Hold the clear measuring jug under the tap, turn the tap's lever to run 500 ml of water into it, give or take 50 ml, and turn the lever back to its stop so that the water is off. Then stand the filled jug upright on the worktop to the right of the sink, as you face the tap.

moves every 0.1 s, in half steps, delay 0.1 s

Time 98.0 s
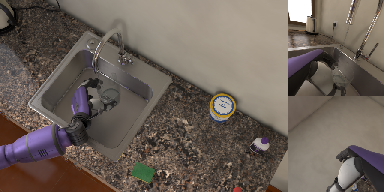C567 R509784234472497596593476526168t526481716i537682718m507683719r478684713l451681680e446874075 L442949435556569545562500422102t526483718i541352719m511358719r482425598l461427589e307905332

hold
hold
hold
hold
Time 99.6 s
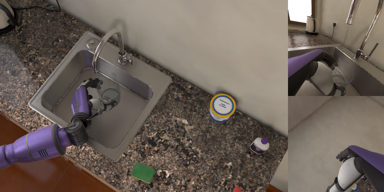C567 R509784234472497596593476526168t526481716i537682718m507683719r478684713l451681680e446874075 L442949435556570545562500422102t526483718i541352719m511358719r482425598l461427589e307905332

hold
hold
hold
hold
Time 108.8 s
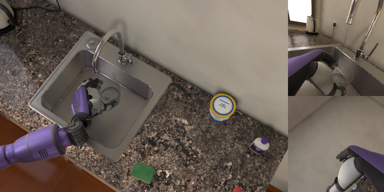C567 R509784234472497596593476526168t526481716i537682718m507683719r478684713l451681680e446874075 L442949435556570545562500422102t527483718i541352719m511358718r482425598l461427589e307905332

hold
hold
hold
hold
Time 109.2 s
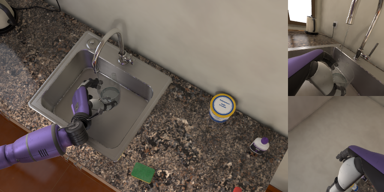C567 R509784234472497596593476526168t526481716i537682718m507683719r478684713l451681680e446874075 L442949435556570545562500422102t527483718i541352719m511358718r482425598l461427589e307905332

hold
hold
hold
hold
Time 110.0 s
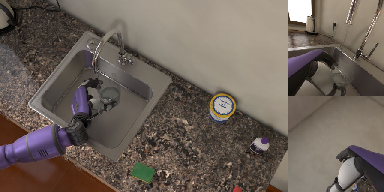C567 R509784234472497596593476526168t526481716i537682718m507683719r478684713l451681680e446874075 L442949435556570545562500422102t527483718i541352719m511358718r482425598l461427589e307905332

hold
hold
hold
hold
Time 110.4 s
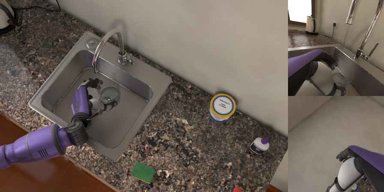C567 R509784234472497596593476526168t526481716i537682718m507683719r478684713l451681680e446874075 L442949435556570545562500422102t527483718i541352719m511358718r482425598l461427589e307905332

hold
hold
hold
hold
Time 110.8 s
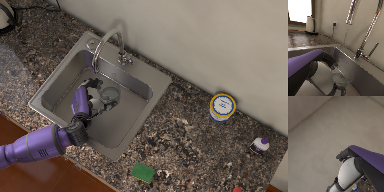C567 R509784234472497596593476526168t526481716i537682718m507683719r478684713l451681680e446874075 L442949435556570545562500422102t527483718i541352719m511358718r482425598l461427589e307905332

hold
hold
hold
hold
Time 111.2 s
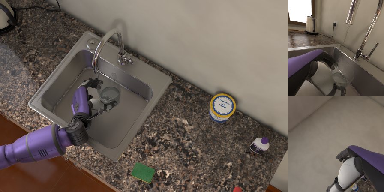C567 R509784234472497596593476526168t526481716i537682718m507683719r478684713l451681680e446874075 L442949435556570545562500422102t527483718i541352719m511358718r482425598l461427589e307905332

hold
hold
hold
hold
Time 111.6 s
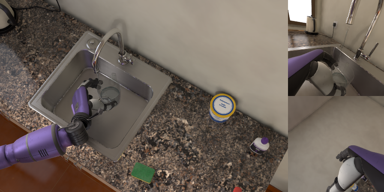C567 R509784234472497596593476526168t526481716i537682718m507683719r478684713l451681680e446874075 L442949435556570545562500422102t527483718i541352719m511358718r482425598l461427589e307905332

hold
hold
hold
hold
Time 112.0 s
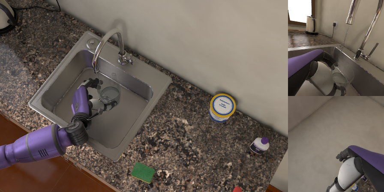C567 R509784234472497596593476526168t526481716i537682718m507683719r478684713l451681680e446874075 L442949435556570545562500422102t527483718i541352719m511358718r482425598l461427589e307905332

hold
hold
hold
hold
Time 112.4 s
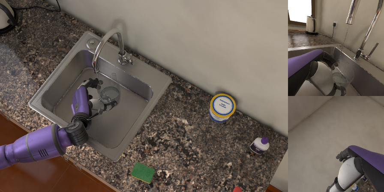C567 R509784234472497596593476526168t526481716i537682718m507683719r478684713l451681680e446874075 L442949435556570545562500422102t527483718i541352719m511358718r482425598l461427589e307905332

hold
hold
hold
hold
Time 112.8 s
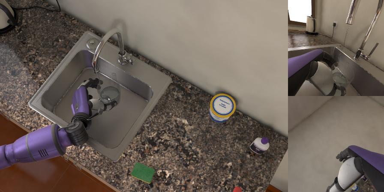C567 R509784234472497596593476526168t526481716i537682718m507683719r478684713l451681680e446874075 L442949435556570545562500422102t527483718i541352719m511358718r482425598l461427589e307905332

hold
hold
hold
hold
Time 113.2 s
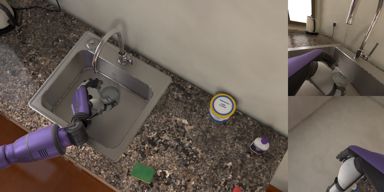C567 R509784234472497596593476526168t526481716i537682718m507683719r478684713l451681680e446874075 L442949435556570545562500422102t527483718i541352719m511358718r482425598l461427589e307905332

hold
hold
hold
hold
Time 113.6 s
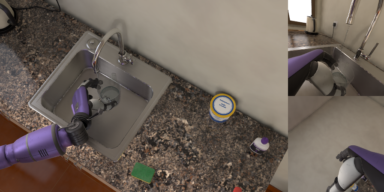C567 R509784234472497596593476526168t526481716i537682718m507683719r478684713l451681680e446874075 L442949435556570545562500422102t527483718i541352719m511358718r482425598l461427589e307905332

hold
hold
Lt502475498
hold
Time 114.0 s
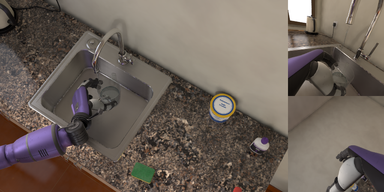C567 R509784234472497596593476526168t526481716i537682718m507683719r478684713l451681680e446874075 L442949435556570545562500422102t526483718i541352719m511358718r482425598l461427589e307905332

hold
hold
hold
hold
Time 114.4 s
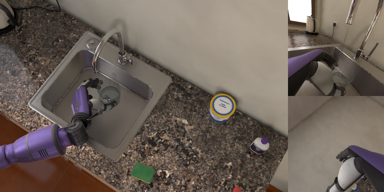C567 R509784234472497596593476526168t526481716i537682718m507683719r478684713l451681680e446874075 L442949435556570545562500422102t526483718i541352719m511358718r482425598l461427589e307905332

hold
hold
hold
hold
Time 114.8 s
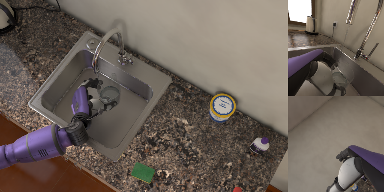C567 R509784234472497596593476526168t526481716i537682718m507683719r478684713l451681680e446874075 L442949435556570545562500422102t526483718i541352719m511358718r482425598l461427589e307905332

hold
hold
Lt504475498
hold
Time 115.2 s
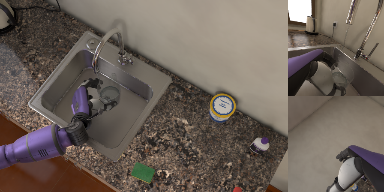C567 R509784234472497596593476526168t526481716i537682718m507683719r478684713l451681680e446874075 L442949435556570545562500422102t526483718i541352719m511358718r482425598l461427589e307905332

hold
hold
hold
hold
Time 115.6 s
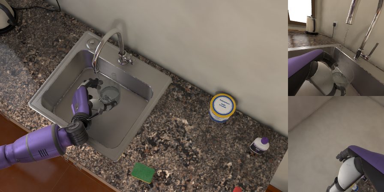C567 R509784234472497596593476526168t526481716i537682718m507683719r478684713l451681680e446874075 L442949435556570545562500422102t526483718i541352719m511358718r482425598l461427589e307905332

hold
hold
hold
hold
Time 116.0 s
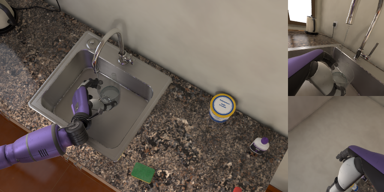C567 R509784234472497596593476526168t526481716i537682718m507683719r478684713l451681680e446874075 L442949435556570545562500422102t526483718i541352719m511358718r482425598l461427589e307905332

hold
hold
hold
hold
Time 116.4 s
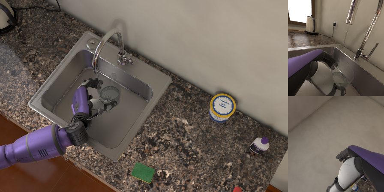C567 R509784234472497596593476526168t526481716i537682718m507683719r478684713l451681680e446874075 L442949435556570545562500422102t526483718i541352719m511358718r482425598l461427589e307905332

hold
hold
hold
hold
